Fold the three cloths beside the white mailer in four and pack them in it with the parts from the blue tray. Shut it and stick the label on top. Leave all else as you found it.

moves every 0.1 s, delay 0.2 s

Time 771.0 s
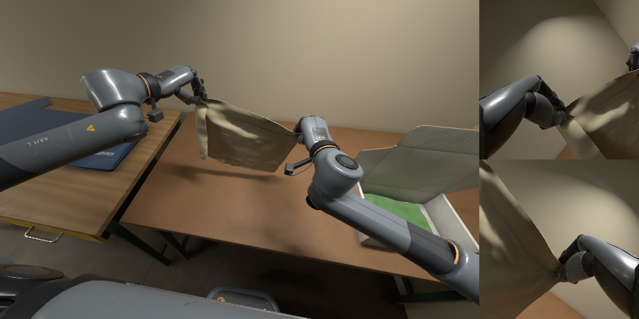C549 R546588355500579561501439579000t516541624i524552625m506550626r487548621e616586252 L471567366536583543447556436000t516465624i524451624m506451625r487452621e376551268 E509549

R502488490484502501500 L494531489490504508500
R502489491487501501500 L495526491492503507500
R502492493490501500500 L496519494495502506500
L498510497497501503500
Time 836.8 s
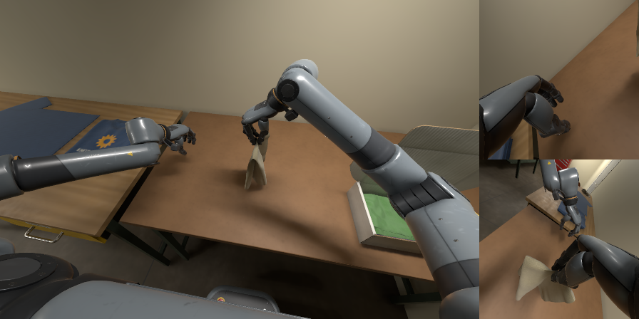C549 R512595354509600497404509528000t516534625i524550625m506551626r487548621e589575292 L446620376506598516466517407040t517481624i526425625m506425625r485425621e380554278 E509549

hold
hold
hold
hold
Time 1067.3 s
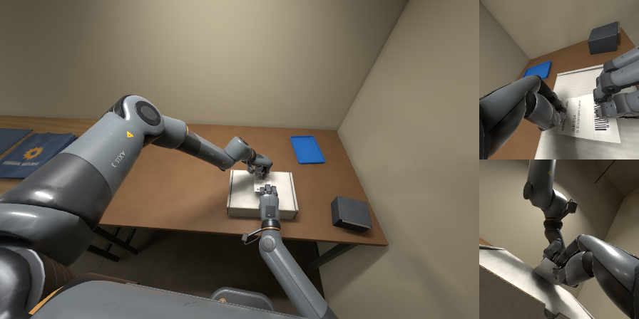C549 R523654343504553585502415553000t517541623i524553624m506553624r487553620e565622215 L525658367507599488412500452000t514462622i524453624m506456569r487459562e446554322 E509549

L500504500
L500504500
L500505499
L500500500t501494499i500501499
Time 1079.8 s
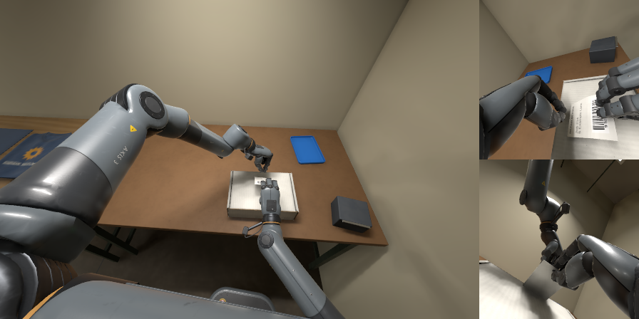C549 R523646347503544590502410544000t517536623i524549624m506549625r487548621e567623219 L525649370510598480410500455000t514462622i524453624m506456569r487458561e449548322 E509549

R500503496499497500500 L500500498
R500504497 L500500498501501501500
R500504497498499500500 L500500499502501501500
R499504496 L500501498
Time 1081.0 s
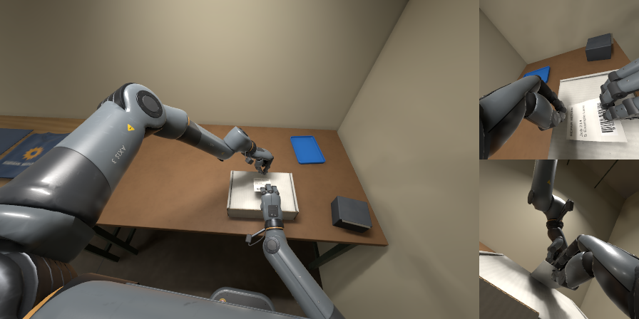C549 R523652342498552586498414552000t517536623i524549624m506549625r487548621e568622214 L525650368508598483409500458000t514462622i524453624m506456569r487458561e448548322 E509549

R500504497495500500500 L499504497
R500504497495500500500 L499504497
R500504497495500500500 L499504497
R500504497495500500500 L499504497
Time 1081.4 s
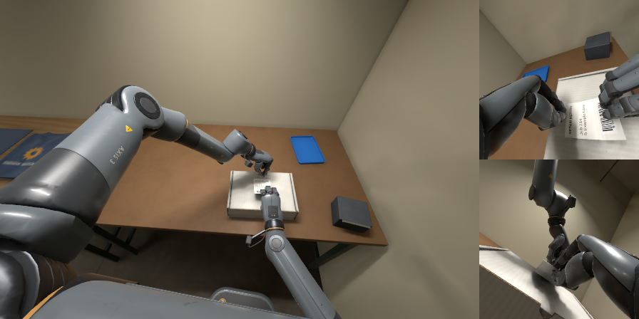C549 R523654341498558581499419558000t517536623i524549624m506549625r487548621e565621211 L525653366508598484409500458000t514462622i524452624m506456569r487458561e447549322 E509549

R500502498497500500500 L499503498
L499502499
hold
hold
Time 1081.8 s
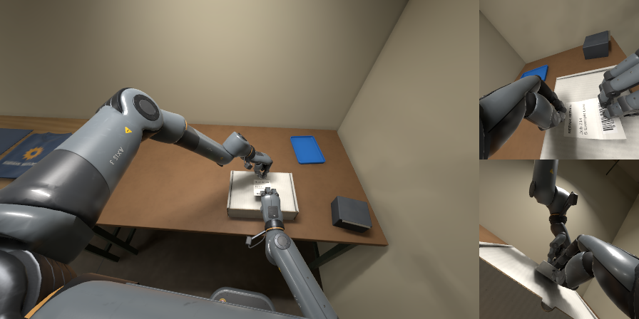C549 R523655340498561579498421561000t517536623i524549624m506549625r487548621e562621209 L525654365508598484409500458000t514462622i524452624m506456569r487458561e446550322 E509549

hold
L500502499
L501504498
L501506497
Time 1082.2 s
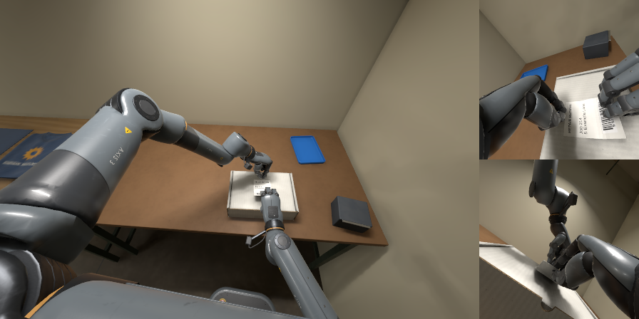C549 R523655340498561579498421561000t517536623i524549624m506549625r487548621e562621209 L524654365508598484409500458000t514462622i524452624m506456569r487458561e446550322 E509549

L501505497
L501505497
L501505497
L501505498
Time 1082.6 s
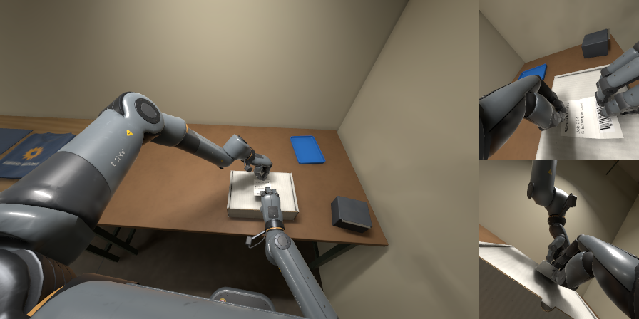C549 R523655340498561579498421561000t518536623i524549624m506549625r487548621e562621209 L525656364508598484409500458000t514462622i524452624m506456569r487458561e446552322 E509549

L501505498
L501504498
hold
hold
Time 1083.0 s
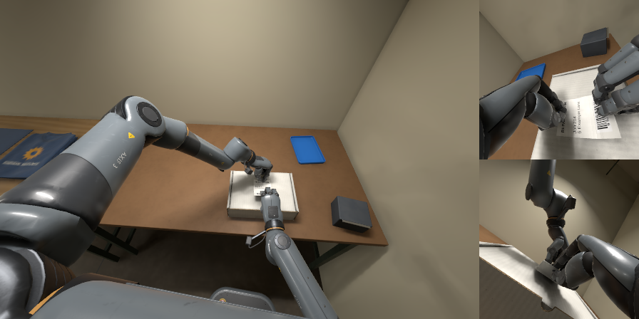C549 R523655340498561579498421561000t518536623i524549624m506549625r487548621e562621209 L525659363508598484409500458000t514462622i524452624m506456569r487458561e446554322 E509549

hold
L500502500
L500504500
L500505499
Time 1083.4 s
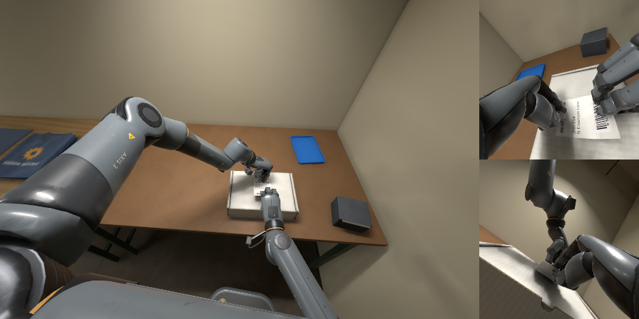C549 R523655340498561579498421561000t518536623i524549624m506549625r487548621e562621209 L525659363508598484409500458000t514462622i524452624m506456569r487458561e446555322 E509549

L500505499
Lt501496498i500500499r500500501
Lt502492497i500504497m500500499r500500499
L500505500i500504497m500500497r500499497
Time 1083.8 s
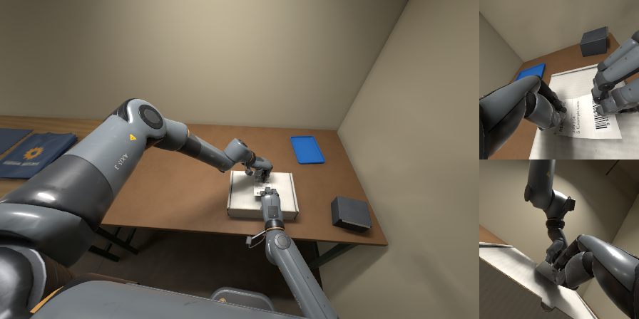C549 R523655340498561579498421561000t517536623i524549624m506549624r487548621e563621209 L525659364508598484409500458000t514461622i523453624m506456569r487458561e447555322 E509549

Li500502498
Rt502509497 Lt501493497i500501498m500500497r500499498
L500505500m500500498r500500498
Li500502498
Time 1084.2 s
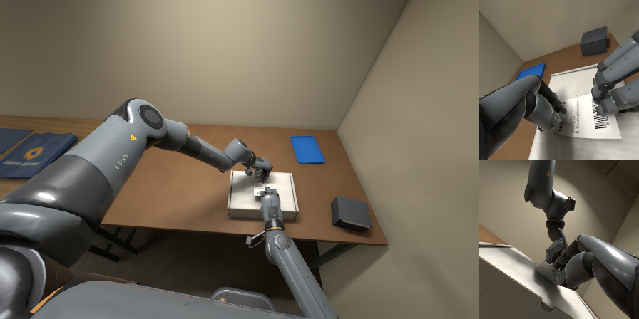C549 R523655340498561579498421561000t518536623i524549624m506549624r487548621e563621209 L525660364507598484409500458000t513460621i523453623m506456565r486457558e447555322 E509549

Lt502494499i500504498m500499499r500500499
Lt503494499
Lt503493499i500505498
Lt503493499i499506498
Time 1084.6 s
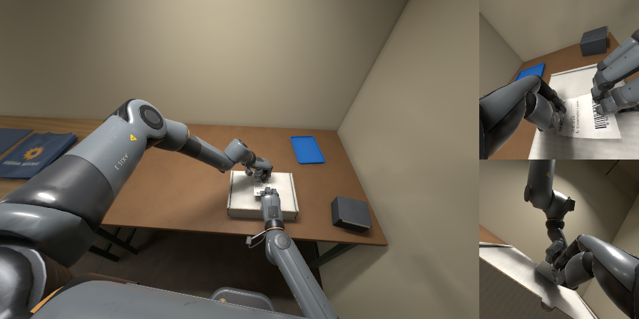C549 R523655340498561579498421561000t518536623i524549624m506549624r487548621e563621209 L525660364508598484409500458000t513459621i524452623m506455564r486457557e447555322 E509549

L500502500i499507498
L500499499t503492499
L500496499499501500500i499508497
L500493497498503500500
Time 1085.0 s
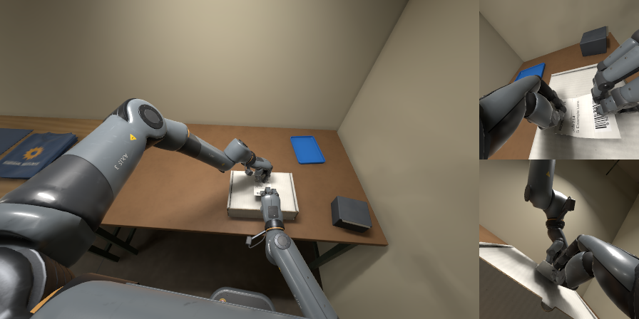C549 R523655340498561579498421561000t518537623i524549624m506549624r487548621e562621209 L525659363507598484409500458000t514458622i524451624m506455564r486457556e446555322 E509549

L500493493498504499500t504493498
R500500499 L500495490498504499500i499509496
L499498493t504492498
hold
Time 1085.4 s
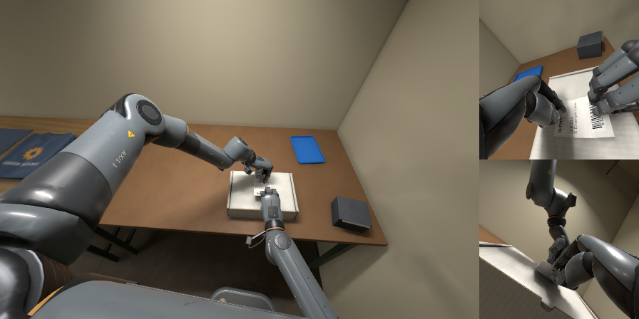C549 R523655340498561579499421561000t518537623i524549624m506549624r487548621e562621209 L525657360507598481407500463000t514457622i524452624m506455564r486457556e446552322 E509549

hold
L500500500t503496499i499505498m500500499r500499499
L500501499t503500500i500502500m500501500r500500501
L500503499m500501502r500501502
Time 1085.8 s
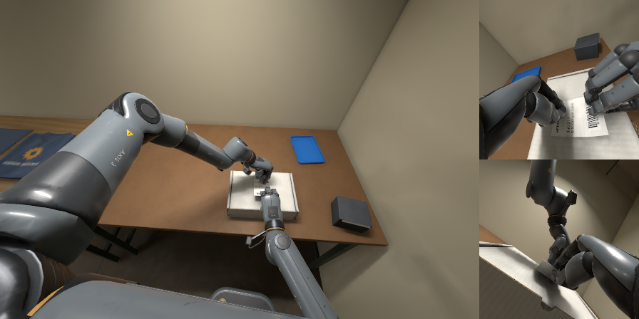C549 R523655340498561579498421561000t518537623i524549624m506549624r487548621e562621209 L525657360507598481407500463000t514457623i524451624m506455564r486457556e446552322 E509549

L500505500i500502499m500501504r500501503
L500506500t502500500i500501500m500501505r500501504
L500506499i500498500m500500505r500501504
L500506500t502500500m500500504r500501504
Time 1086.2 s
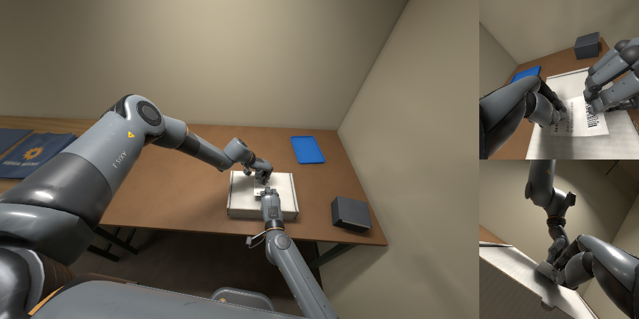C549 R523655340498561579498421561000t518537623i524549624m506549624r487548621e562621209 L525659360507598481407499463000t514460623i524452624m506456567r487458559e446554322 E509549

L500506500t502499499m500500503r500501503
Lt501497499i500501500
Lt502494497i500504498m500500499r500500499
Lt502491497i500506497m500500497r500500497
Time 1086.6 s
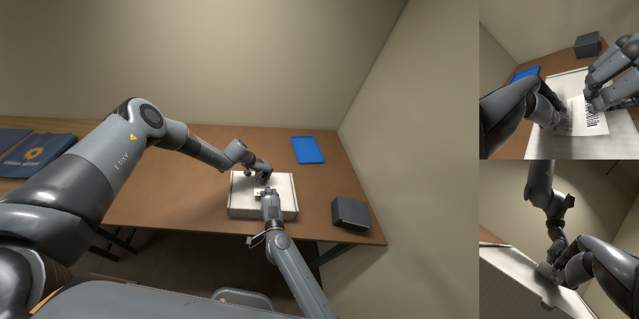C549 R523655340498561579498421561000t518537623i524550624m506549624r487548621e563621209 L525659360507598481407500463000t514460623i524452624m506456572r487460564e447555322 E509549

Lt502491497m500500497
Lm500500497r500500497
Lt502492497m500500497r500500497
Lt502493497m500500497
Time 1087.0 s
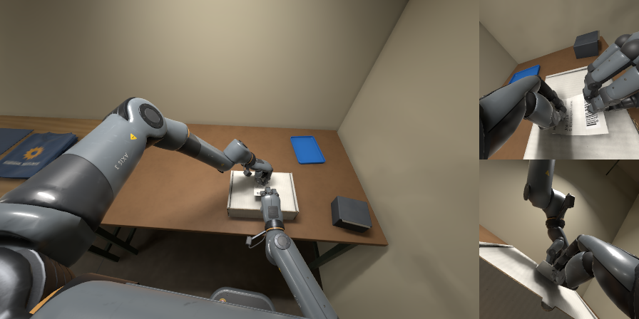C549 R523655340498561579498421561000t518537623i524550624m506549624r487548621e563621209 L525659360507598481407499463000t514459622i524452624m506456568r487459560e447555322 E509549

Li500505498m500500497r500499498
Lm500499498
Lt501494498i500504498m500499498r500499499
Rt500504499i500497499m500498499 Lr500499499
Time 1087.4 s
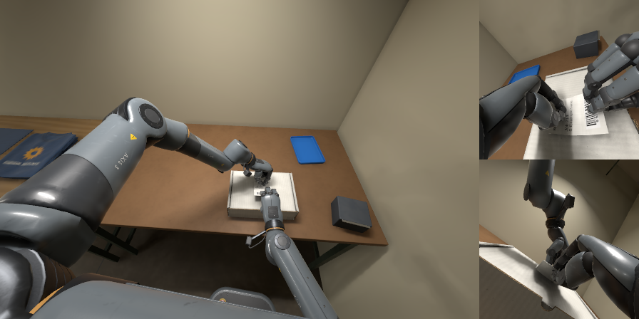C549 R523655340498561579498421561000t518537623i524550624m506549624r487548621e563621209 L525660360507598481407499463000t514459621i524452624m506456564r487458557e447555322 E509549

Rt500501500i500499500m500499500 Lr500499499
Rt500499500i500501500m500501500r500501500 L500505500
Rt500498500i500503500m500502500r500502500 Lt501495497i500504498
Rt500498500m500503500r500503500
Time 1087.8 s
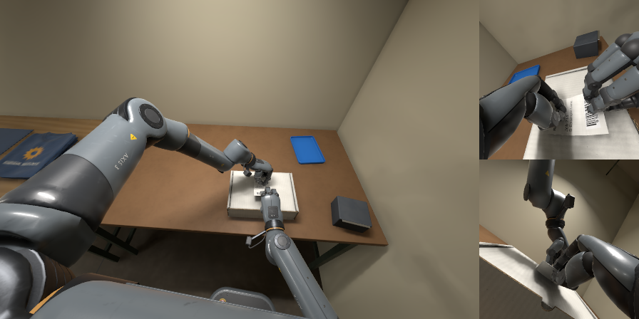C549 R523655340498561579498421561000t518535623i524550625m506550625r487548621e563621209 L525660360507598481407500463000t514459621i524452623m506455563r486457556e447555322 E509549

Rt500497500i500503500m500503500r500504500
Rt500490500i501513501m500513500r499512500 L501505501t502494499
Rt499486500i501513501r498517501 Lt502493499i499505498
Rt499487499i501511500m500512500r499513500 L500506500
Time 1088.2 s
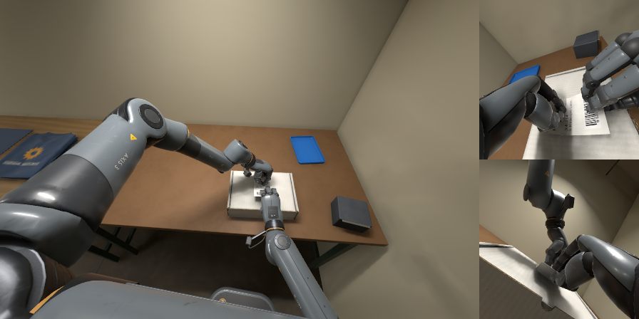C549 R523655340498561579498421561008t518531623i524556625m506555624r487554621e563621209 L525660360507598481407500463000t514459620i524452623m506455563r486457556e447555322 E509549

Rt498490499 L500506500t503492499i500506498
Rr500502500 Li500507498
L500505500t503492498
Rt498498500
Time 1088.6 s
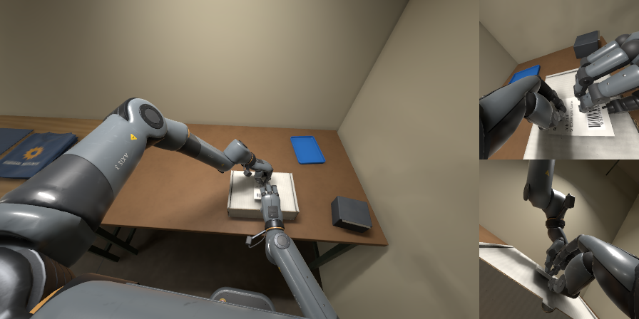C549 R523655341498561579498421561032t517518623i525566625m506567625r486567621e563621210 L526659360507598481407500463000t514458622i524451624m506455563r486457556e447555322 E509549

Rt498499500 Lt503492498i499508496
Rt498501500
Rt500505501
Rt501507501 Lt503492497i500507497
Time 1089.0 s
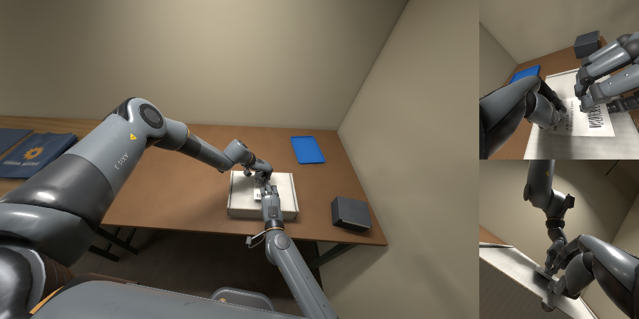C549 R523655340498561579498421561033t516517623i525567625m506567625r486567621e563621209 L525659360507598481407500463000t514458622i524452624m506455563r486457556e447555322 E509549

Rt501507501 Lt502493497
Rt501505500 Li499506497
hold
Lt502494498
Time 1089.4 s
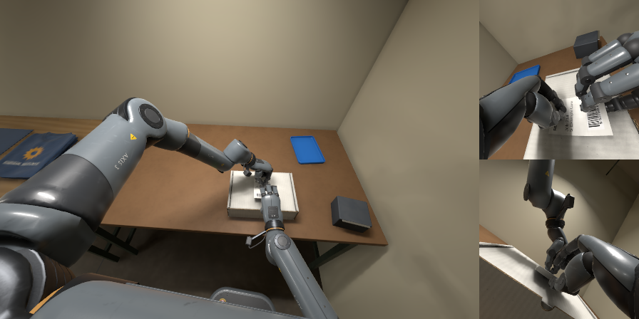C549 R523655340498561579498421561025t517525624i525567625m506567625r486567621e563621209 L525659360507598481407500463000t514458621i524452624m506455563r486457556e447555322 E509549

Rt500501500 Li500505498
hold
hold
Lt502495498
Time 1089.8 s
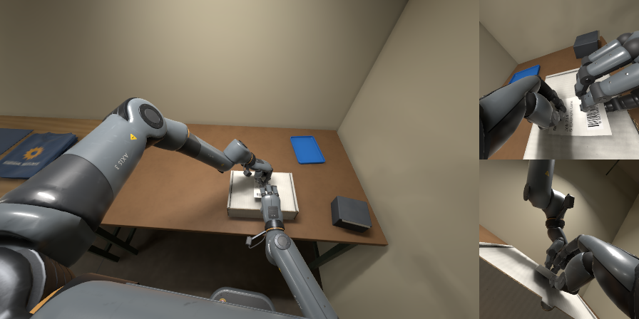C549 R523655340498561579498421561024t517526624i525567625m506567625r486567621e563621209 L525659360507598481407500463000t514458621i524451624m506455563r486457556e447555322 E509549

R501501502
R502501503 Lt501495497
Li500504498
Lt501495498
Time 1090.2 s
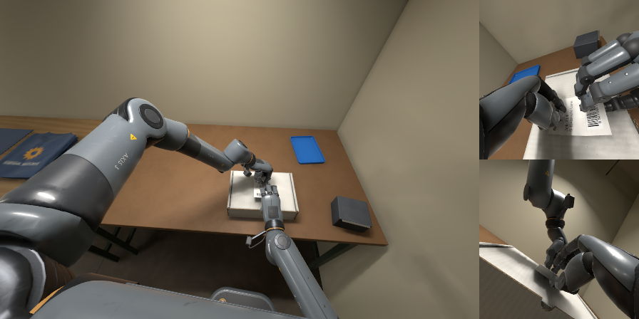C549 R523655340498561579498421561024t517526624i525567625m506567625r486567621e563621209 L525660360507598481407500463000t514458621i524452624m506455563r486457556e447555322 E509549

R500501501 L500506500i500505498
Lt503494499
Lt503493499i500506498
R501502501497500500500e500500499
